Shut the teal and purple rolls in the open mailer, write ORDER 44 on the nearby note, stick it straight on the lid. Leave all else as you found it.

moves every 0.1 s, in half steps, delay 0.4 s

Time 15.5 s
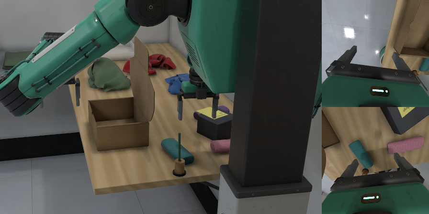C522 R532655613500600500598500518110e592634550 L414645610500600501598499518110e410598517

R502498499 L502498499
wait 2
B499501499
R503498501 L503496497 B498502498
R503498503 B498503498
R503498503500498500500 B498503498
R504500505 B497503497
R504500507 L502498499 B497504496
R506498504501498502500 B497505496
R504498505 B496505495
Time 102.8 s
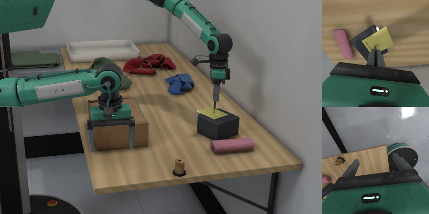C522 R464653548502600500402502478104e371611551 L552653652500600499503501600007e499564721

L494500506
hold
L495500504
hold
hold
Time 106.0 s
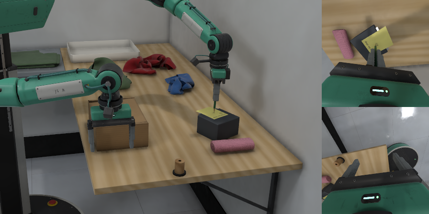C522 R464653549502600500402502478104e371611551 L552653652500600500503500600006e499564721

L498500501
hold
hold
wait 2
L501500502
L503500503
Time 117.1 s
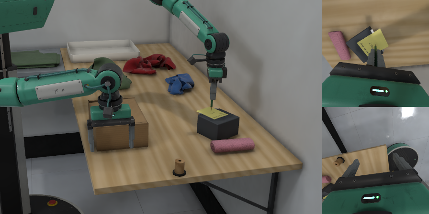C522 R464653548502600500402502478104e371611551 L550653656500600501503499600006e498563724

L501500496
hold
L496500501
L495500504
L496500506
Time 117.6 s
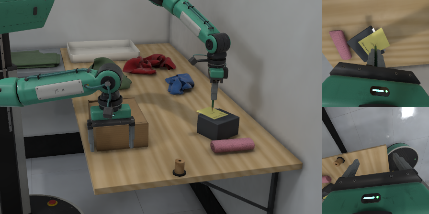C522 R464653549502600500402502478104e371611551 L551653655500600500503500600006e498564723

L496500508
L495500510
hold
L497500510
L497500510
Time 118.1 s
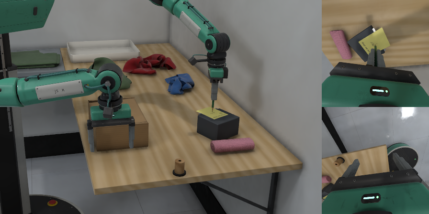C522 R464653548502600500402502478104e371611551 L551653655500600499503501600006e498563724

hold
hold
L496500501
L495500498
hold
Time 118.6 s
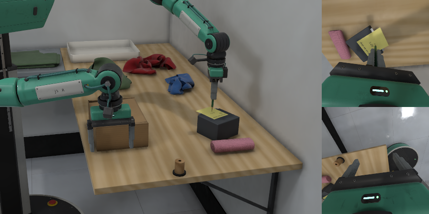C522 R464653548502600500402502478104e371611551 L551653657500600499503501600006e498563725

L492500496
hold
L490500497
L490500495
hold
hold
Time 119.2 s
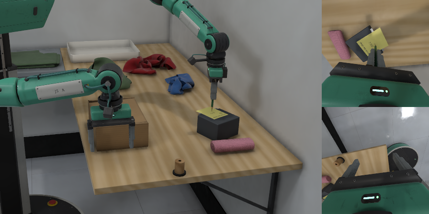C522 R464653549502600500402502478104e371611551 L550653656501600500503500600006e498563725

L495500498
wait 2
L498494501
L496492499
L493492498
L485496494
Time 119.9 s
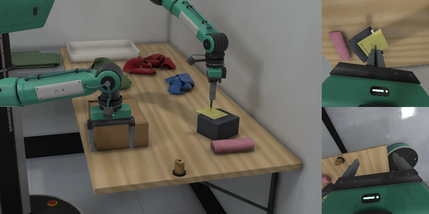C522 R464653549502600500402502478104e371611551 L549653656501600501503499600006e498563725

L486500496
L493504498
hold
L498500501
hold
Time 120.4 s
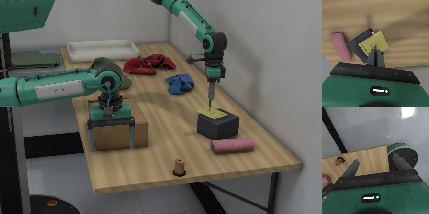C522 R464653548502600500402502478104e370611551 L548653655500600500503500600006e498563726

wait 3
L499500498
L501500497
L502500495
L502500495
L502502493
L502500493
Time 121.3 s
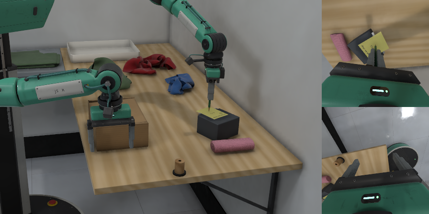C522 R464653548502600500402502478104e371611551 L548653655500600500503500600006e498563725

L502500493
hold
L499500496
hold
L497500499
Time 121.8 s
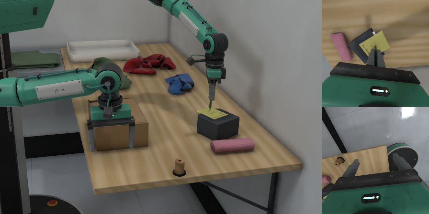C522 R464653548502600500402502478104e371611551 L549653654500600500503500600006e498564724

L497500503
L496500506
L496500508
L497500510
L497500510
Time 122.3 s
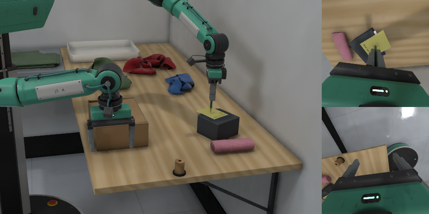C522 R464653548502600500402502478104e371611551 L549653653500600500503500600006e498564723

L497500510
L496500508
L496500508
hold
hold
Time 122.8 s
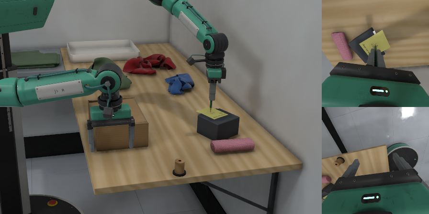C522 R464653548502600500402502478104e371611551 L549653654500600499503501600006e498563725

L497500499
L495500498
L492500496
L492500496
L492500494
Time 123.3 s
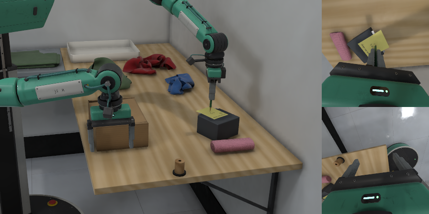C522 R464653548502600500402502478104e371611551 L549653655500600500503500600006e498563725

L492498494
L492500494
hold
L495500498
hold
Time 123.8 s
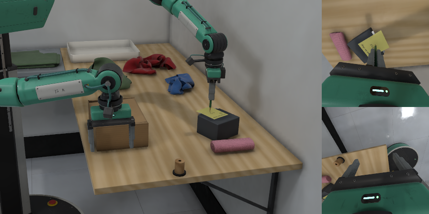C522 R464653549502600500402502478104e371611551 L548653655501600501503499600006e498563725

hold
L496494499
L497492497
L507492496
L514494491
L510500492
L503504497
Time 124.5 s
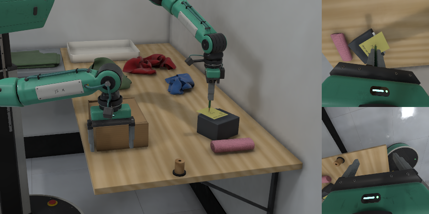C522 R464653548502600500402502478104e371611551 L547653654500600500503500600006e498563725

L498504501
hold
hold
hold
hold
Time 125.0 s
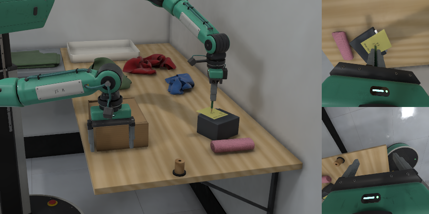C522 R464653548502600500402502478104e370611551 L550653653500600500503500600006e498564723

hold
hold
L495500498
L492500496
hold
L492500496
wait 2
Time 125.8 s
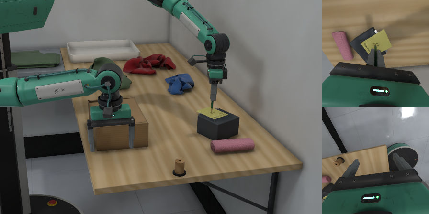C522 R464653549502600500402502478104e371611551 L550653653500600500503500600006e498564723

hold
L496482499
L495464498
L493436486
L483424470
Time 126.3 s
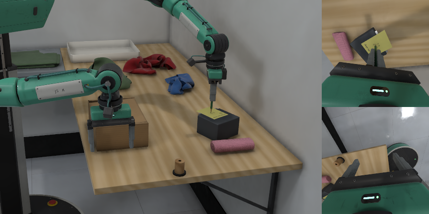C522 R464653548502600500402502478104e371611551 L549653652500600500503500600006e498564723

L471438440
L462470414
L457500399
L454520397
L455530399
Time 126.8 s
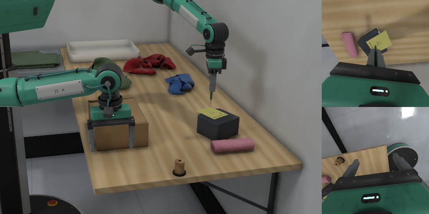C522 R464653549502600500402502478104e370611551 L547641648501600500503500600006e499561724

L455532401e507538417
L454534404e504536414
L454536402e499536411
L455534401
L455532401
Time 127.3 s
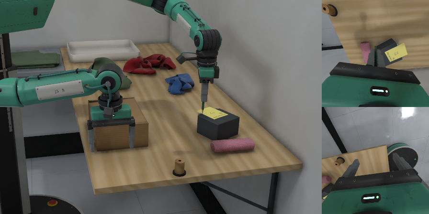C522 R464653548502600500402502478104e371611551 L536645619500600500503500600006e503571704

L454528402
L454524402
L455518401
L457514407
L468508431
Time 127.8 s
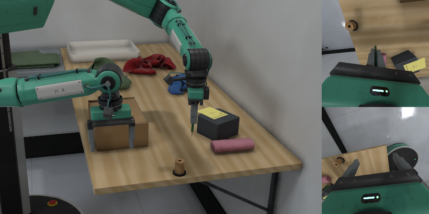C522 R464653548502600500402502478104e371611551 L525654593500600500503500600006e501580681

L479504457
L489500480
L494498494
L496498499
hold
